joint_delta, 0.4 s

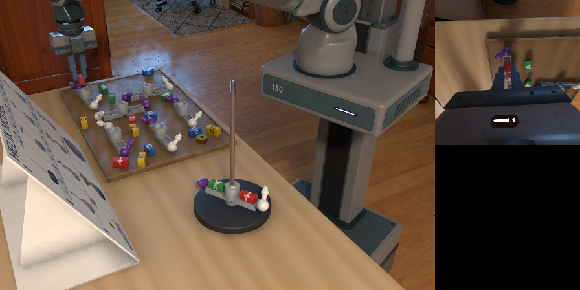R joints 26 68 -56 64 54 72 30, 479 -508 72, 0 0 -100, -96 30 0, 14. Torso joints 490. Camera 1116 574 598, -63 -57 -54, -67 75 -1

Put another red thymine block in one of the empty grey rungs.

R501504502500502495501486
